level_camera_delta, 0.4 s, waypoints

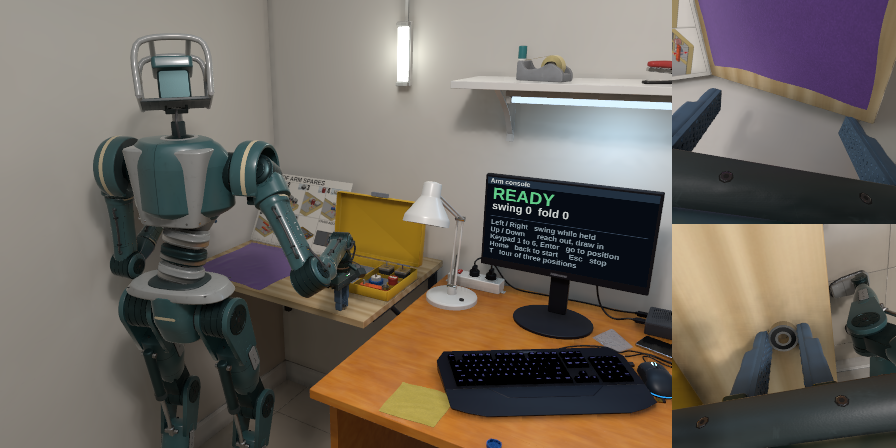R 4 801 1661, 0 100 0, -54 0 -84, 25. L -501 667 2015, 27 82 50, -64 54 -55, 110. Base. Camera 813, -1 31 95, 100 2 0

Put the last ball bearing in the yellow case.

R505450507500500500489 L500500500 B500500500
